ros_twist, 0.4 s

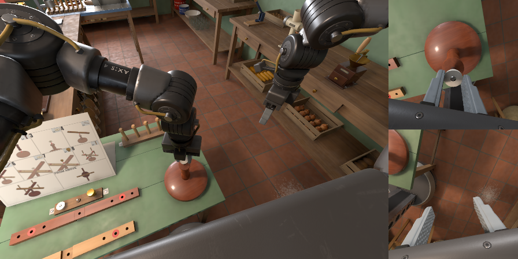R 399 -357 312, 0 0 -100, 61 -79 0, 65. L 373 -57 202, 0 0 -100, -41 -91 0, 29. Base. Camera 121 -21 704, 58 -17 -80, -28 -96 0

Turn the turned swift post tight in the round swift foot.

right_twist: {linear: {x: 0.000, y: 0.000, z: 0.000}, angular: {x: 0.00, y: 0.00, z: 0.00}}
right_gripper: {position: 0.065}
left_twist: {linear: {x: 0.001, y: 0.002, z: -0.082}, angular: {x: 0.00, y: 0.00, z: 0.00}}
left_gripper: {position: 0.023}
cmd_vel: {linear: {x: 0.000, y: 0.000}, angular: {z: 0.000}}
